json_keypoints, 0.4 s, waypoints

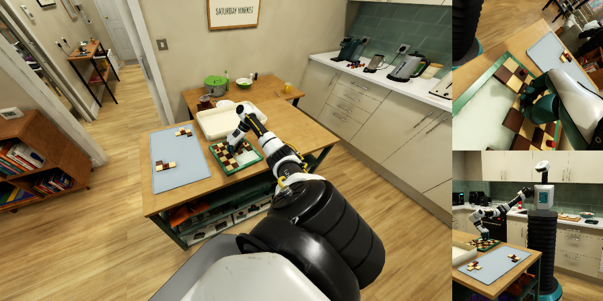R 424 -490 50, 5 -3 -100, 18 98 -2, 5, tips 15 37 124, 23 57 125, 6 56 125, -10 43 56, -22 42 51. Base. Head -44 47. Camera 49 -62 668, 49 -47 -73, -70 -72 0
{"arm": {"points": [418.9, -485.8, 169.8, 422.1, -502.0, 50.3, 426.7, -477.8, 49.7], "thumb": [15.4, 36.6, 124.0], "index": [23.5, 56.6, 125.1], "middle": [6.2, 55.9, 125.3], "ring": [-10.0, 42.6, 55.7], "little": [-21.8, 41.7, 51.0]}, "base": [0.0, 0.0, 0.000], "head": [-0.770, 0.818]}

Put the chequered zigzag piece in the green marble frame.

{"arm": {"points": [419.1, -485.2, 165.9, 422.9, -499.3, 46.4, 426.6, -479.6, 45.8], "thumb": [16.5, 46.3, 121.0], "index": [22.5, 51.7, 123.4], "middle": [6.0, 51.5, 123.2], "ring": [-10.2, 42.8, 55.4], "little": [-21.5, 41.7, 51.0]}}
